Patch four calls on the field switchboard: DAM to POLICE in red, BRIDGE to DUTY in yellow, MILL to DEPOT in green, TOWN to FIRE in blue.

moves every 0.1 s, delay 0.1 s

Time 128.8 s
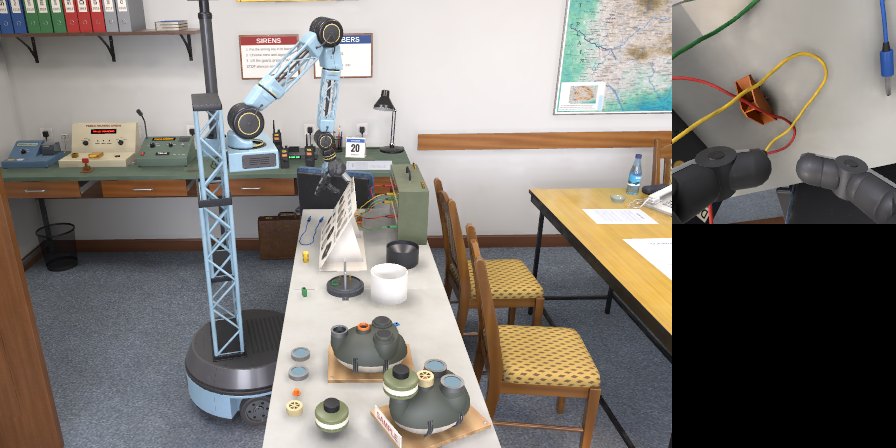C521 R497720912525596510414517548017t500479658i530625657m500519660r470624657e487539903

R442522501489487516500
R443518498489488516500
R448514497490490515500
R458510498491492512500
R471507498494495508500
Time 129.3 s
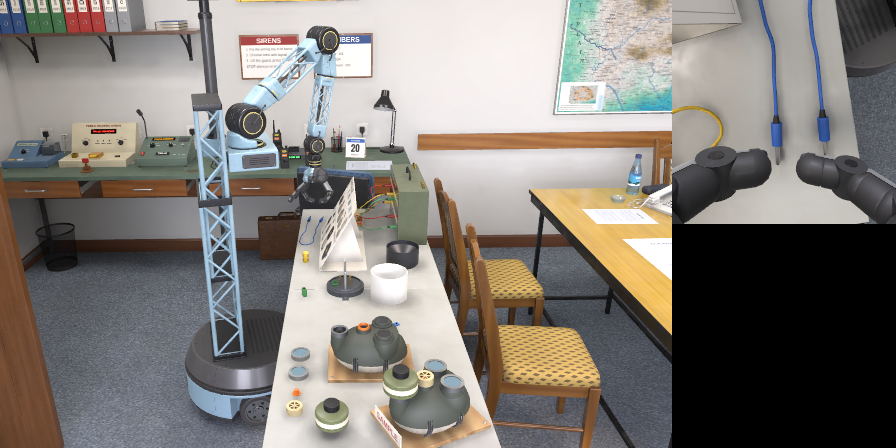C521 R470730912501600496404502528017t500479658i530625657m500519660r470624657e482546922

R486503499
R496500499499500502500
hold
R501500500
R500505500
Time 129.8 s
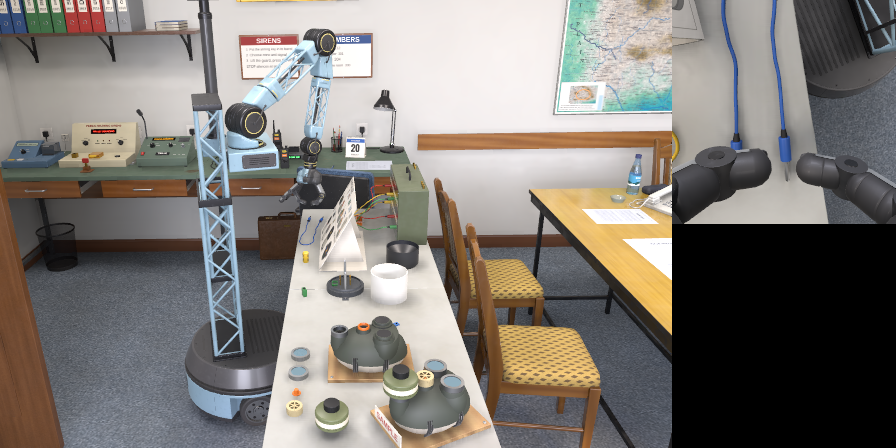C521 R462731911494599490403496524017t500479658i530625657m500519660r470624657e479549929

R500514500500501500500e514516501
R499523500e520526503
R499529500500501500500e522533505
R498531500501501500500e521536507
R498532501501501500500e520537506
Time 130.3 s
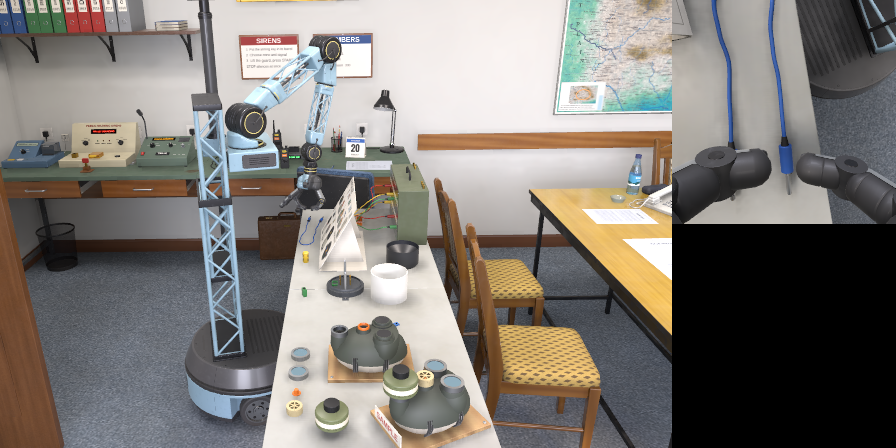C521 R462741911493599490403496525017t500479658i530625657m500519660r470624657e487562931

R499530501501501500500
R499526500500501500500
R499518500500501500500
R499509500
hold
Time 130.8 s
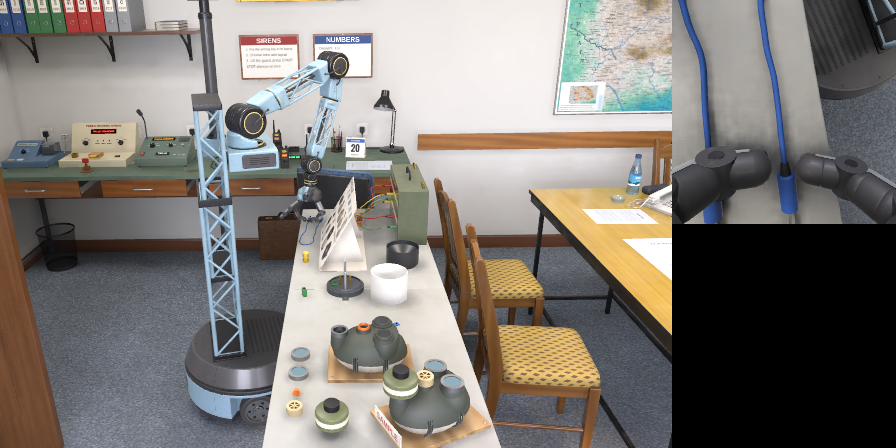C521 R461754911493599491404496527017t500479658i530625657m500519660r470624657e493575934

hold
hold
R500501500t500503500m500497500
R500502500t500505500m500495500
Rm500495500
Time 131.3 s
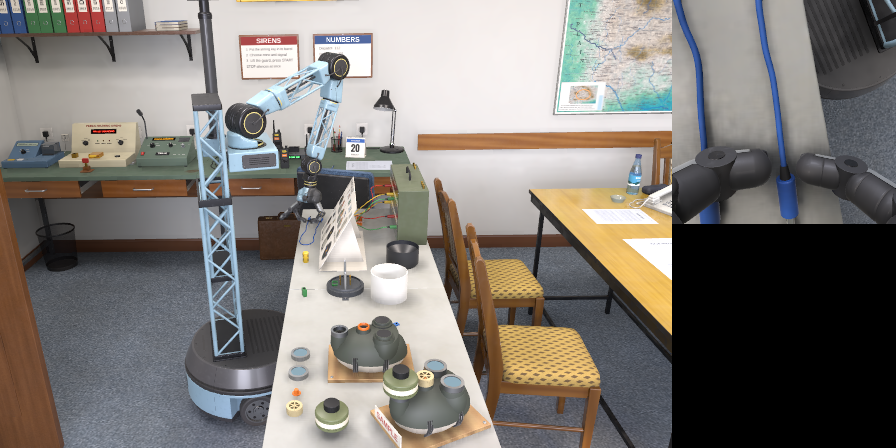C521 R461755911493599491404496527016t500479658i530625657m500518660r470624657e493575934

Rt500504500m500495500
Rm500495500
Rt500503501m500495500
Rt500503501m500495500
Rt500500501m500499500
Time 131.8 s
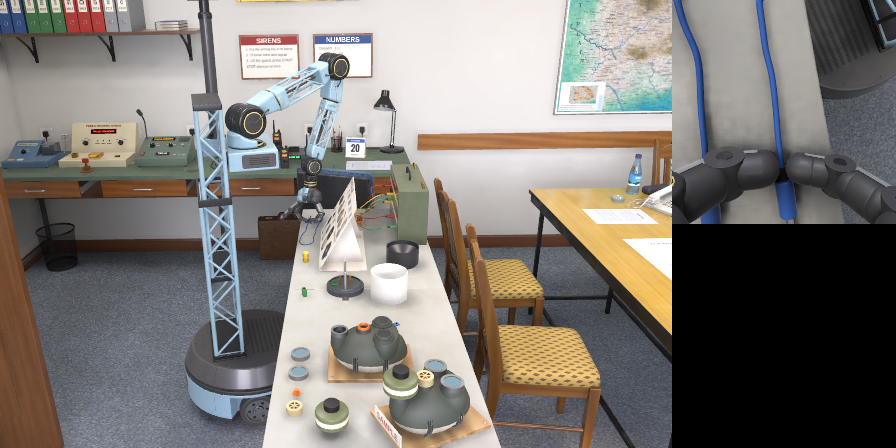C521 R461755911493599491404496527003t500484657i530625657m500511660r470624657e493575934

Rt500505497i500497503m500490494r500498502
Rt500512493i500493506m500480487r500494505
R500499500t500516489i500493506m500473480r500493506
R500495500t500516490i500492506m500474482r500492506
R502486500501500499500t500515491i500492506m500476483r500492506
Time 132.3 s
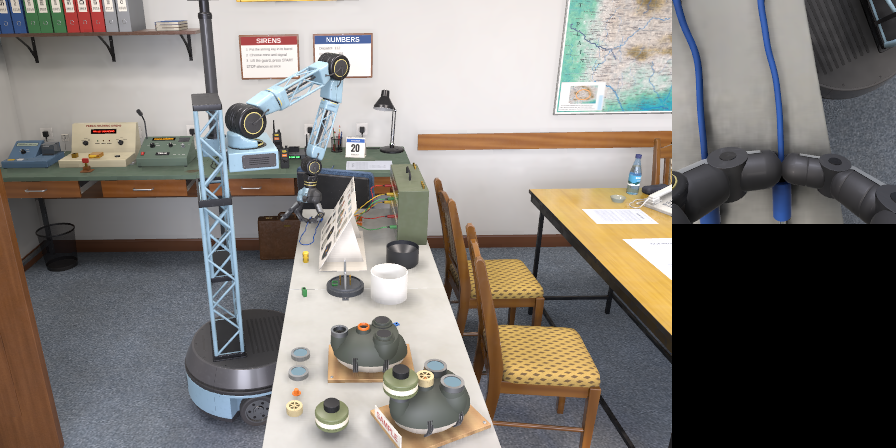C521 R461755911493599491404496527000t500487657i530619662m500508659r470620661e493575934

R504476501502500497500t500513492i500492506m500479486r500492506
R508463502503500495500t500511494i500492505m500482489r500492505
R511453502503501495500t500509495i500493504m500485491r500492505e478447482
R513449501502503495500t500507496i500496502m500488493e475442476
R513450499502506497500t500505497i500499500m500492496r500500501e473443472
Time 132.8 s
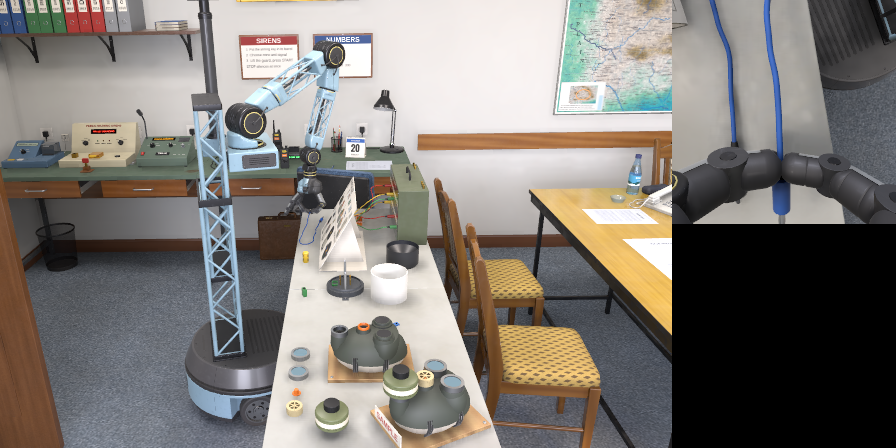C521 R464740912499600495404500527000t500486658i530607670m500508660r470608669e487558929

R514452498502508498500t500503498i500504497m500495497r500505497e469445471
R519452499502510498500i500507496r500507495e465447470
R523452499501512498500i500508495m500495497r500507495e462450471
R529452500502516496500e460453470
R533452502504520493500i500504497r500504497e458457470
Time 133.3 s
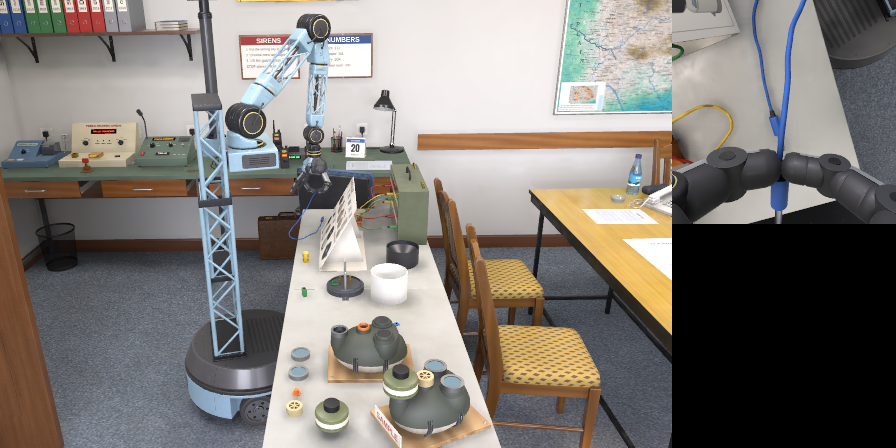C521 R473715912503600498409503541000t500486658i530613666m500508660r470612667e471530913

R539455503507524491500e461464470
R546459505509527489500e470473472
R557468507510531488500e486483473
R562479507511533489500e505494475
R560501505510531492500e529511482
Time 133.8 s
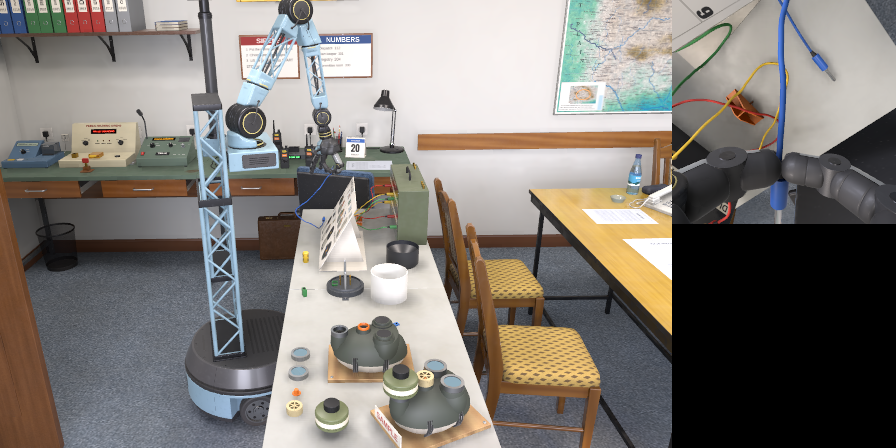C521 R497692914521598507439507579000t500486658i530616664m500508660r470616664e457514896

R560520502509529496500e546525488
R550534499506524500500e554534496
R540541497503518502500e551537502
R526534497501512502500e538530504
R511519498e519517501
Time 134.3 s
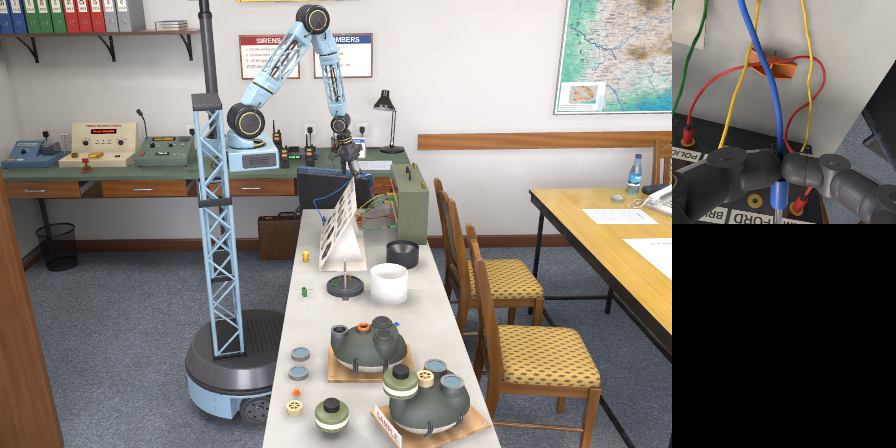C521 R522702915527596507477499597000t500486658i530616664m500508660r470616664e475525895

Re506504499
hold
R500500501
hold
R500500500
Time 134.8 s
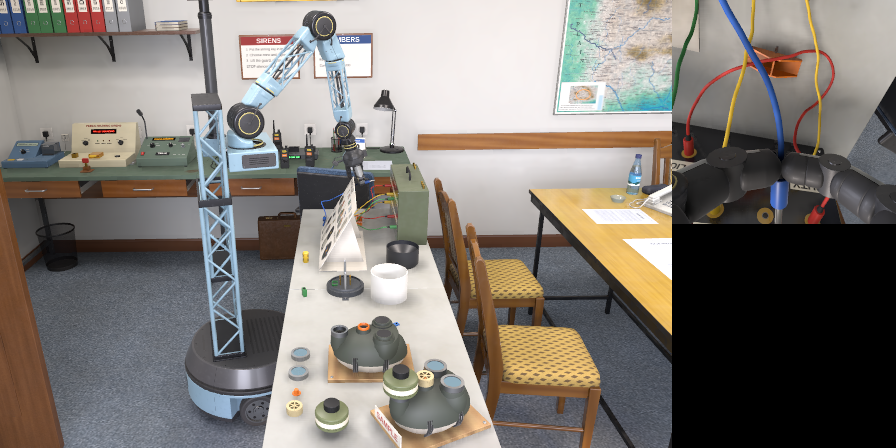C521 R525707915527596506482499598000t500486658i530616664m500508660r470616664e480529895

Rt500504498m500494497
Rt500505497i500499501m500493496
Rt500504498m500494497
hold
Rt500505497m500493496r500499501
R501502500i500499501m500492496r500498501
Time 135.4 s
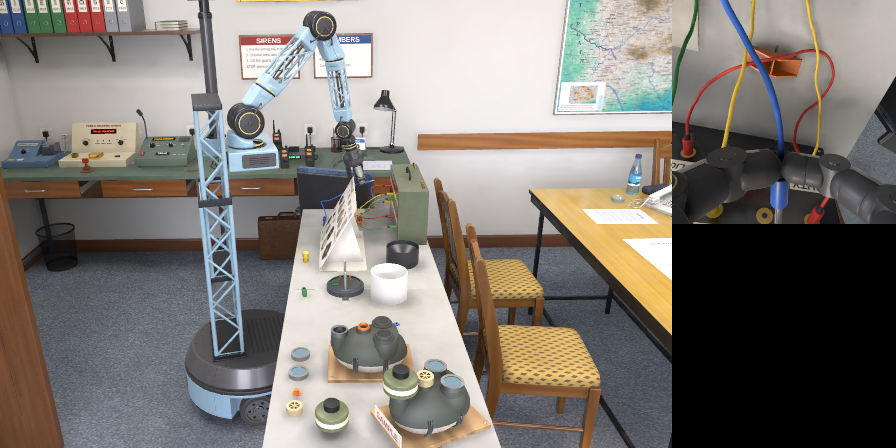C521 R525707915527596506482499598000t500486658i530615664m500508660r470616664e480529895

R505510499501502501500t500506497i500498501m500491495r500498502
R509522498502504501500r500498502
R515537496503506503500t500507496i500498501m500490494r500498502
R519547495504507503500i500499501m500489494r500497502
R521552491506507504500t500508496i500498501r500498501e549550470
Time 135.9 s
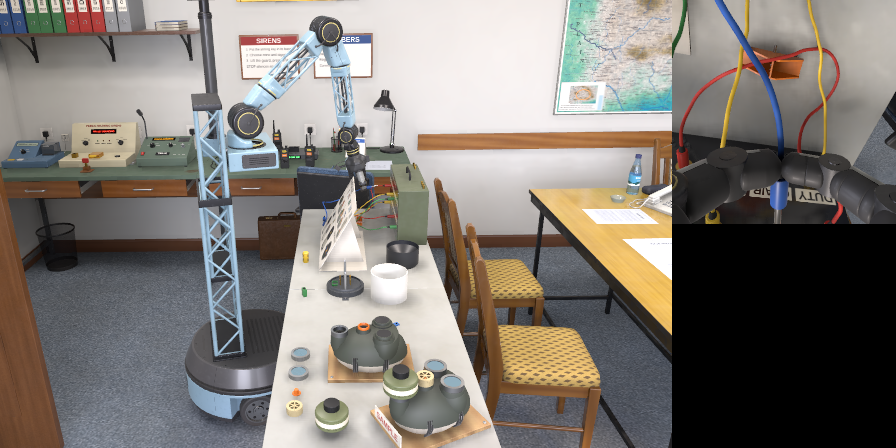C521 R528716914525597507487496599000t500486658i530613666m500508660r470614666e489537893

R519552486507506504500i500498502m500488493e547551459
R517544481507505504500t500508495i500497502m500487492r500498501e538544454
R516532478505504503500t500509495m500486492e527535454
R513518478504503501500i500497501m500485491r500497502e516520458
R510508479503502500500t500510494i500498501
